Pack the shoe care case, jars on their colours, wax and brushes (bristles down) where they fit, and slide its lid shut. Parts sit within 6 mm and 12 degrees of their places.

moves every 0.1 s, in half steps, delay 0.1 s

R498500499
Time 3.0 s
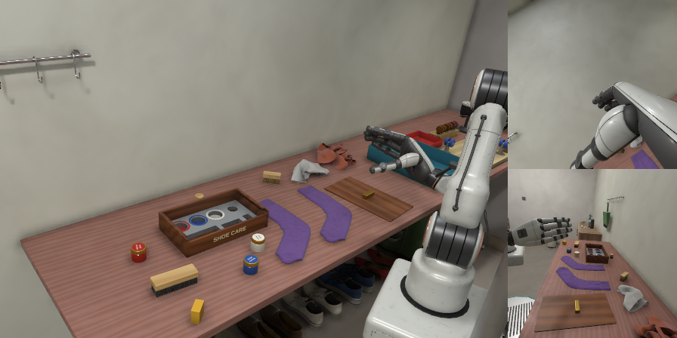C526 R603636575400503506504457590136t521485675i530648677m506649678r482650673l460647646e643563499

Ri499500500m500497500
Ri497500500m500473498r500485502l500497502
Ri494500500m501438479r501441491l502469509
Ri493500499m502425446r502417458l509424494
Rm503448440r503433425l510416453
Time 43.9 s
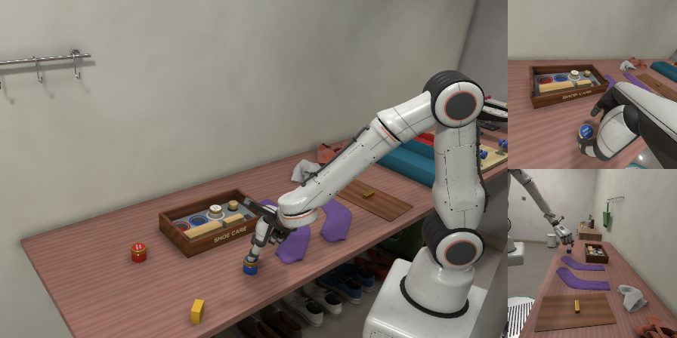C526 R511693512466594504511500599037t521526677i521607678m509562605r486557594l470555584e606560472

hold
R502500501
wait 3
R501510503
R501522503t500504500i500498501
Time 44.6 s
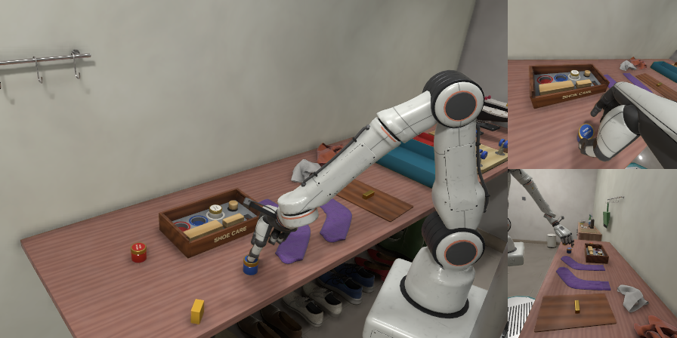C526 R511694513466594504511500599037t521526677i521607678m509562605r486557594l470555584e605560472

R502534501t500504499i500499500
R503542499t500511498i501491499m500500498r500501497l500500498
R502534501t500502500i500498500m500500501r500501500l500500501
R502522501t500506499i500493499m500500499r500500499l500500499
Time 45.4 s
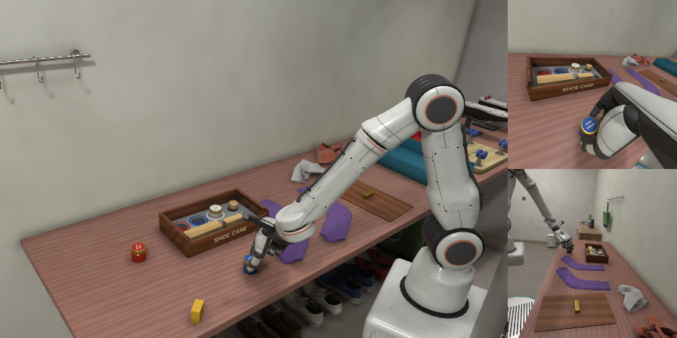C526 R511703513466594504511500599031t521530677i522603678m509561606r486557594l469555585e597563473

Rt500504500i500498500
Rt500506500i500496500
Rt500506500
Rt500505500i500496500
Rt500499500i499496500
Rt500503499i500497499m500500499
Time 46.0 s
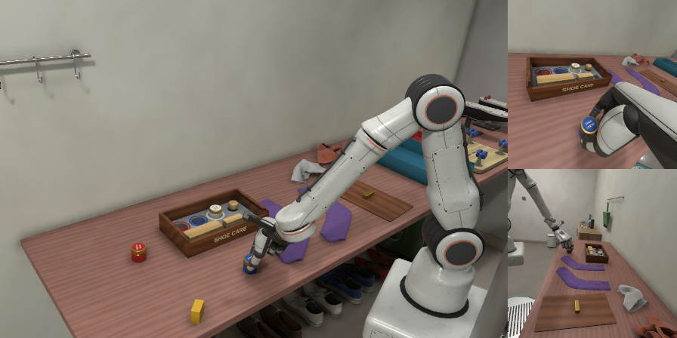C526 R511703513466594504511500599024t521535677i522599678m509561606r486557594l469555585e597563473

Rt501511497i501490498m500500496r500500497l501501497
Rt501520495i502484496m500499495r500500496l501501496
R502496501t501520495i502482496m500500495r500500496
R500486500m500500495r500500496l501501496
R498470504m500500495r500500496
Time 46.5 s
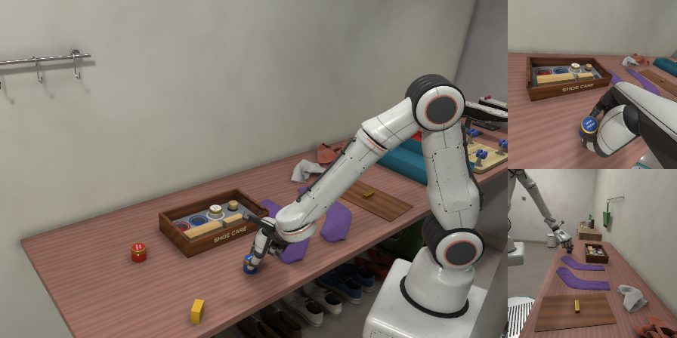C526 R511703513466594504511500599021t521538676i522598678m509561600r486557589l470557581e598563473

R488452517i502482496m500500496r500501496l501501497
R477440533m500500496r500501496l500501497
R457442553m500500496r500501496l500501497
R446452570m500501496r500501496l500501497
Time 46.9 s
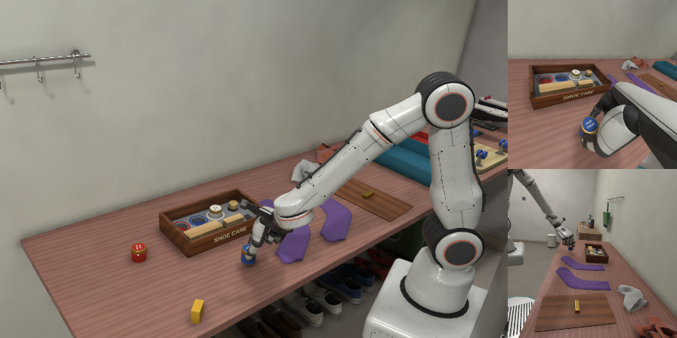C526 R507693518466594504511500599021t521537676i522598678m509561594r486558584l470558576e603561474

R438464578500500500500
R437472579t502519496m500502498r499501498l500501498
R437482579
R434486581m500501499r499502498
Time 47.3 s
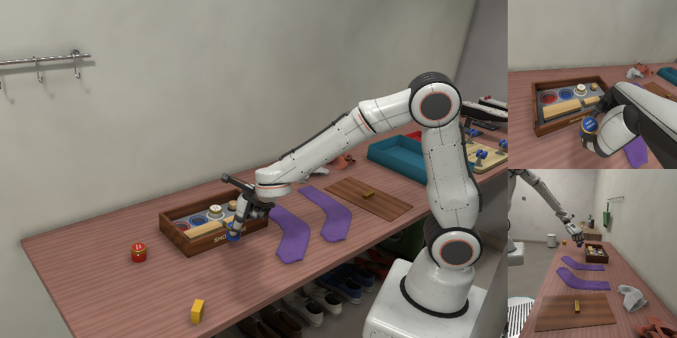C526 R493685535467594503511500599022t521538676i522599678m509563590r486559581l469559573e594565480

R434494581
R434498582
R435506583
R437514579
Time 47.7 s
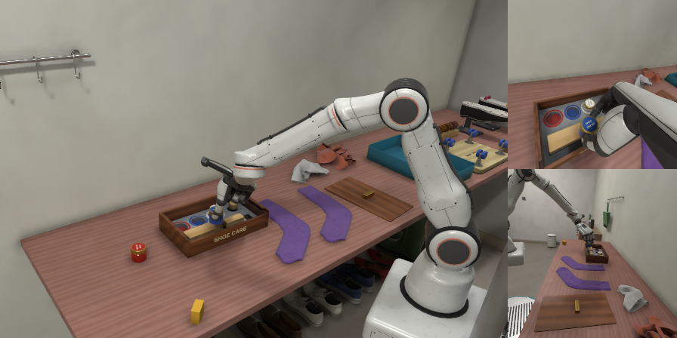C526 R478685553467594503511501599022t521538676i522599678m509564589r485560580l469560572e582573488

R444526569
R456534557
R474534535
R489528515
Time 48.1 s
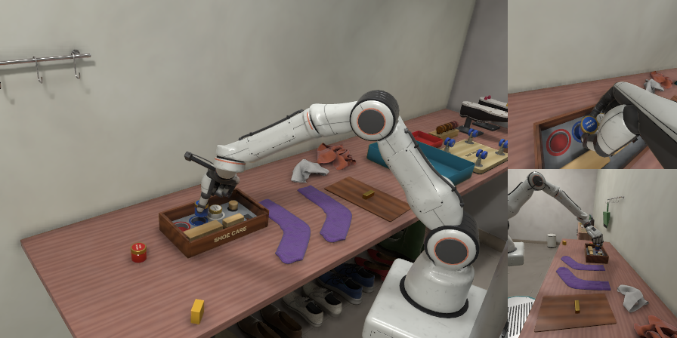C526 R467691567467594503511500599022t521538676i522599678m509564589r485560580l469560572e572582495

R497516501
hold
hold
hold
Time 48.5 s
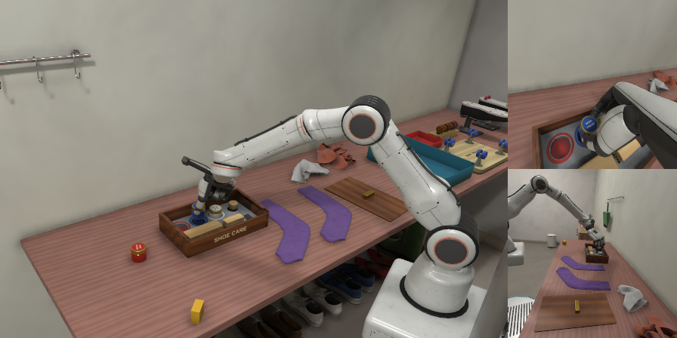C526 R466695568466594504511500599022t521538676i522599678m509564589r485560580l469560572e571583496

R504506495503498499500
R503514493
R502522494
R503522499
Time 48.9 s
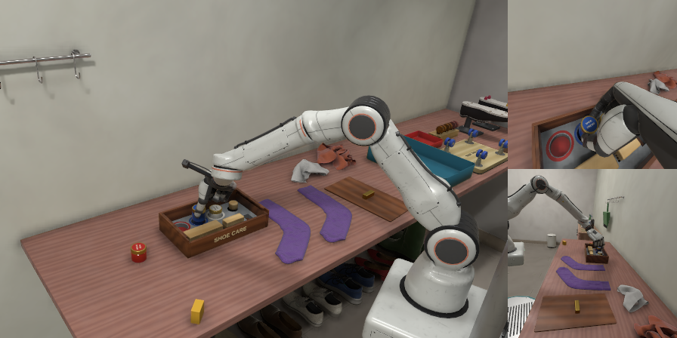C526 R466697567467594505510499599022t521538676i522599678m509564589r485560580l469560572e570584496

R504522502
R502516501
R502510501
hold
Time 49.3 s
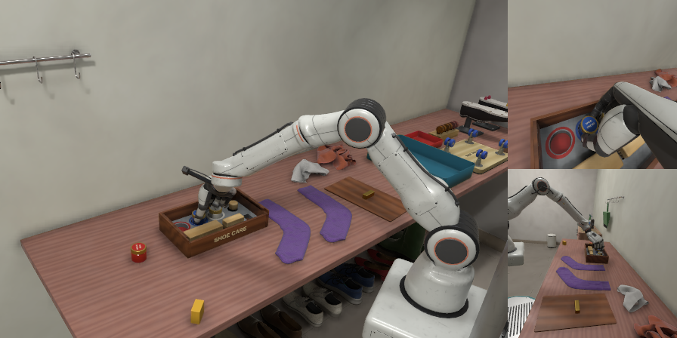C526 R466702567467594505510499599022t521538676i522599678m509564589r485560580l469560572e568586496

hold
R503498499t502514497i502486497
Rt500505499i500495499
Rt500499500i500501500
Rt500499500i500501500
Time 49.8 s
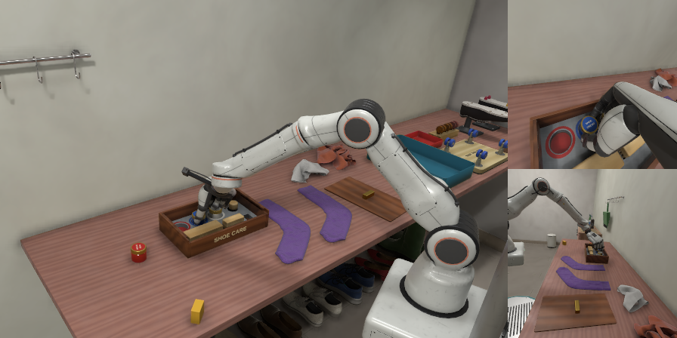C526 R466702567467594505510499599024t521536677i521600678m509564589r485560580l469560572e568586496

Rt500498500i500502500
Rt500498500i500502500
Rt500498500i500502500
Rt500496500i500501500m500499503r500499502l500499502
R502496501i500499500m500499508r500499505l501497504
R502486501m500498510r500499505l501497508
R501474498m500499510r500498509l500499505
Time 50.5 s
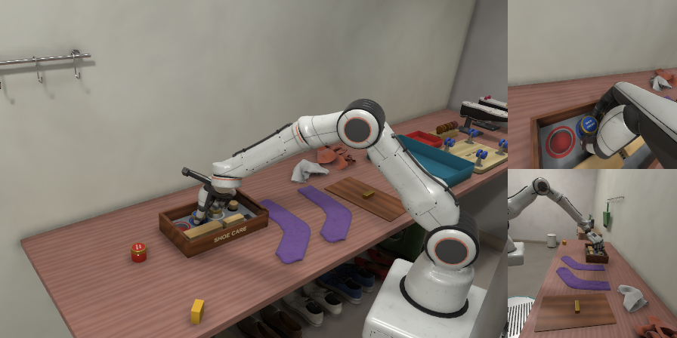C526 R466702567467594505510499599029t521532677i521602678m509562595r486559583l469557576e569586496

R497456492m500500507l500499503
R490442483501500503500t500497500i500503500m500500503r500499506l501500502
R472440464502500505500t500494500i500505500m500501502l501500502
R457452444501500507500m500500502r500500502l501500502
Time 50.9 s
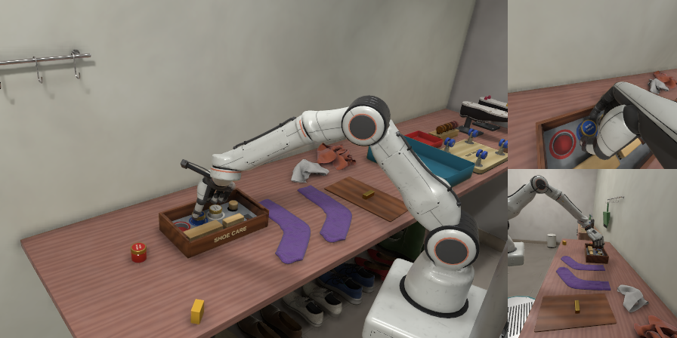C526 R464691564465594505510498599031t521530676i522604678m509561604r486557592l469556581e571582493

R444464432500500511500l500500502
R445476430500500511500m500500501r500500501l500500502
R444486428500500511500
R443490425500500511500l501499501
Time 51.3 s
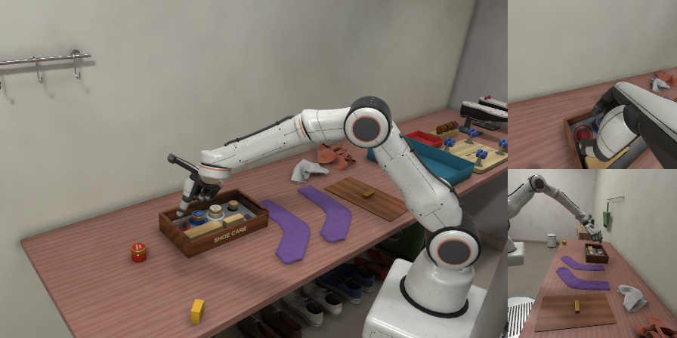C526 R451685549459591506511498599037t521526677i522607678m509562605r486557594l469556584e568583486

R444496428499500513500l501499501
R442502427501500513500
R443508430502500512500
R443514430500500511500
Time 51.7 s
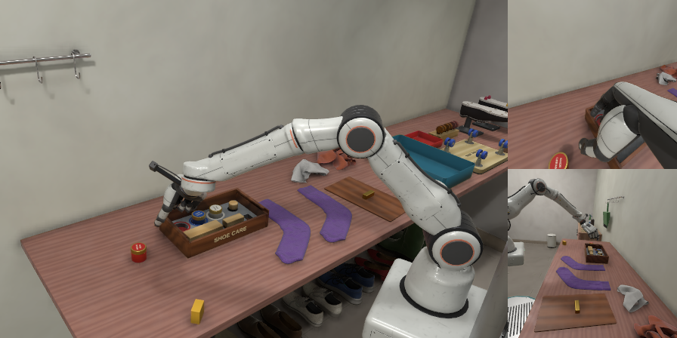C526 R438684533451587507512499599037t521526677i522607678m509562606r486557594l470555585e562588480

R451526437500500511500
R461534448500500511500
R478534471
R493524491
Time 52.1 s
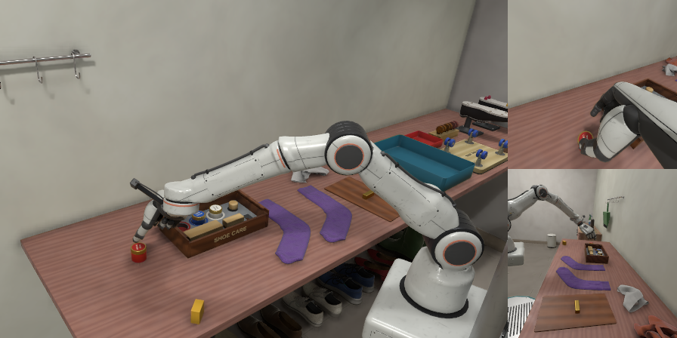C526 R427691520445583507512499599037t521525677i522607678m509562606r486557594l470555585e556596475

R503512499499498502500
hold
hold
hold
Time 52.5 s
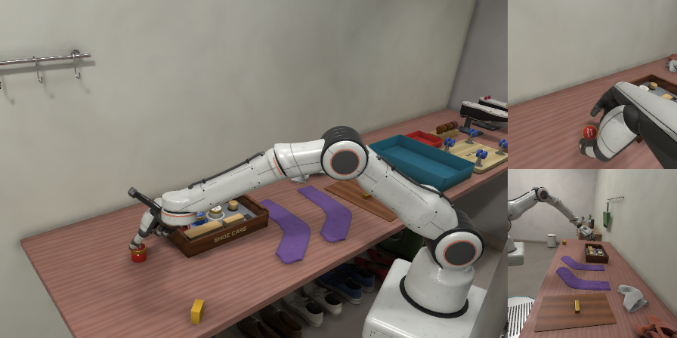C526 R427693519445583507511500599037t521525677i522607678m509562606r486557594l470555585e556596475

R504510502
R504522502t500503500i500497500
R504536502t500504500
R502540501t501510499i501491499m500500497r500500497l500501498
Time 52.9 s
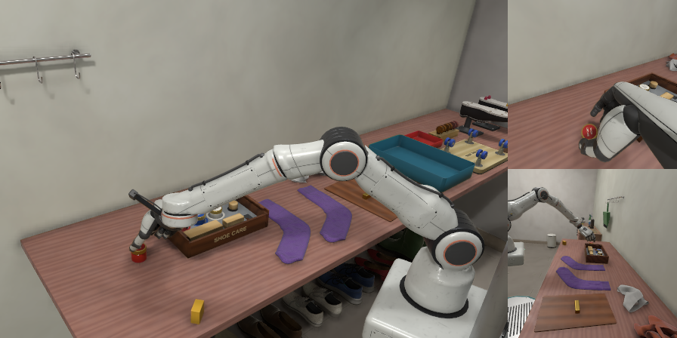C526 R427697519445583506511500599035t521527677i522605678m509562606r486557594l470555585e554598476

R502534501t500501500i500499500m499500500r500501500l501500500
R502520501t500507499i500493499m500500498r500500499l501500499
R503506499t500497501i499502501m500500502r500500501l500500501
Rl500500501
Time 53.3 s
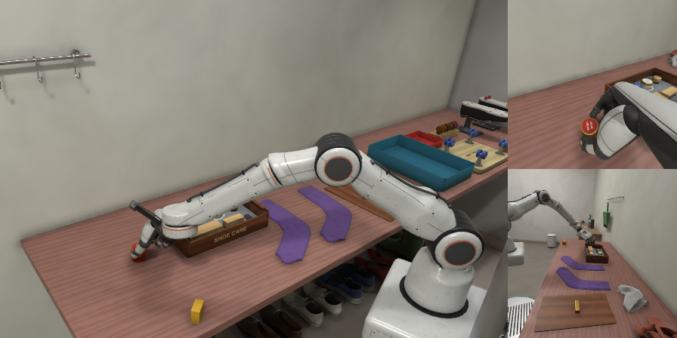C526 R427704520445583506511500599026t521533676i522599677m509562604r486557593l470556584e553601476

Rr500500501
R504498502
Rt500504500i500495500
Rt500507500i500493500
Ri500493499
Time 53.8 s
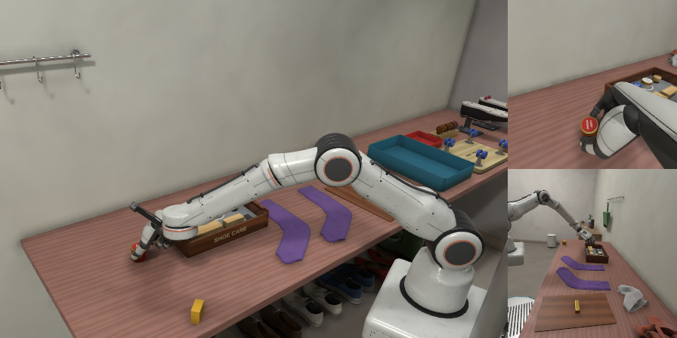C526 R427704519445583506511500599028t522532677i522601679m509561606r486557594l470556585e553601476

Rt500506499i500493499
Rt500507498i501491498m500500499r500500499l500500499
Rt501514496i502484496m500500496r500500496l501500496
R502494501t502521495i503478494m500499495
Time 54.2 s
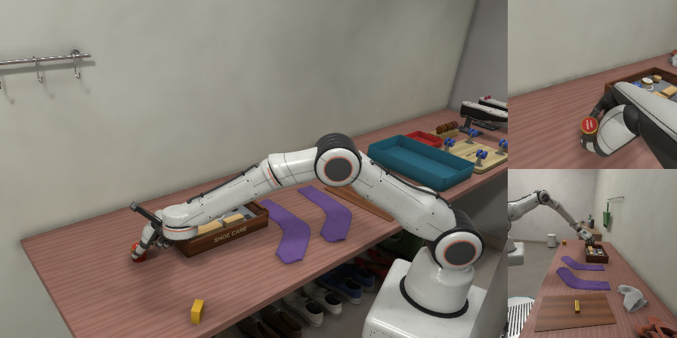C526 R427704519445583506511500599023t521535677i522597678m509561605r486557593l470556584e553601476

R502484501m500500495r500500496l501501496
R504470502i502480495m500500495r500500496l501501496
R512452512m500500495r500500496
R521436527m500500496r500501496l500501497
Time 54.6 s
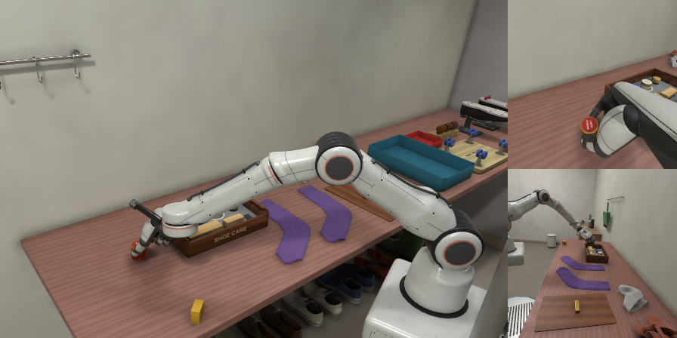C526 R427700520445583506511500599022t522536677i521596678m509561598r486557587l470557578e555598476

R533430545m500500496r500501496l500501497
R542434558m500500496r500501496l500501497
R551444568
R555456574m500501497r499501497l500501498
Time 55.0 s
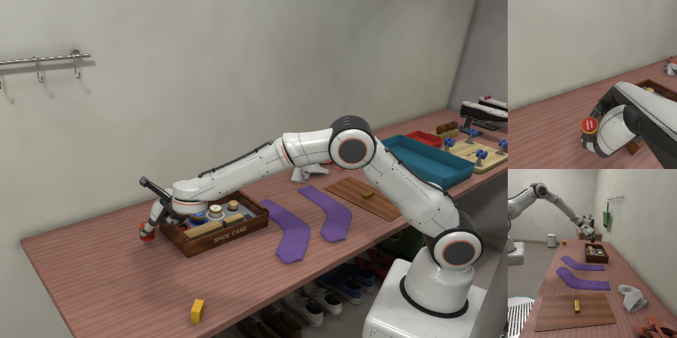C526 R434686530444583506511500599022t522536677i521596678m509561592r486558582l470558574e563587481

R557468579
R559480580t501520495m500502498r499502498l500501498
R558502578
R553524573
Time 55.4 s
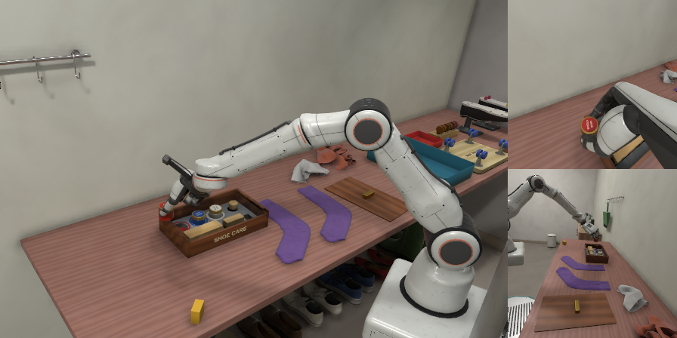C526 R446681547445583506511500599022t521536676i521596678m509563589r486559580l469559572e571580487

R537548551502500501500r500502499
R518558523
R508550506
R504534502
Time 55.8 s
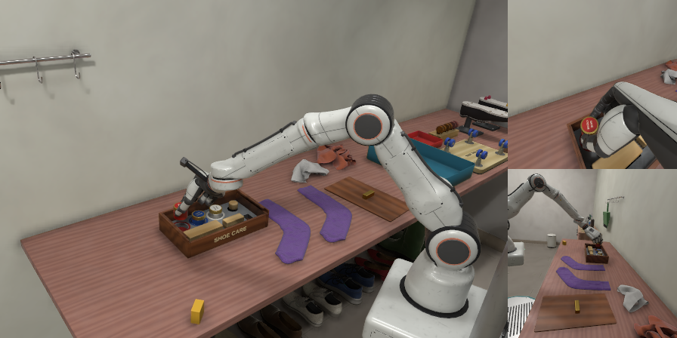C526 R453692556444583506510500599023t521536676i521596678m509564589r486561579l469559572e570583491

R502512501
R503502499
hold
hold
